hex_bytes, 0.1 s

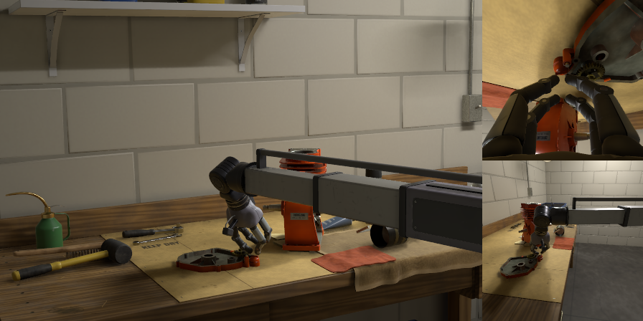R 29 477 1755, 28 86 43, -84 0 55, 7, tips 18 -12 146, 18 12 147, -18 12 147, -18 -12 147. Camera 531, 0 14 99, 100 2 0

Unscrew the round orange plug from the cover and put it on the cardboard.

8017E0800957802A42F0B800800800800800800800800800800800800
